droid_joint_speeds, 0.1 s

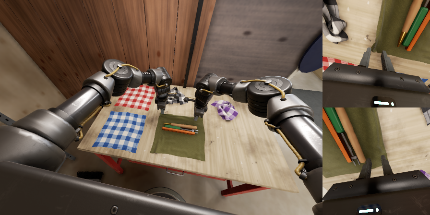R joints 83 4 -117 55 -62 7 55, 621 -121 885, 4 0 -100, 100 1 4, 28. L joints 83 1 -119 51 -59 10 56, 634 97 889, 6 -4 -100, -100 -1 -6, 30. Torso joints 847. Base. Camera 126 14 1538, 63 12 -77, 18 -98 0

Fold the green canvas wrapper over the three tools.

[0.00, 0.06, -0.06, -0.21, 0.06, 0.13, -0.22, 0.74, -0.03, -0.17, -0.10, -0.27, -0.06, 0.12, -0.06, 0.73, 0.000, 0.000, 0.000, 0.00]
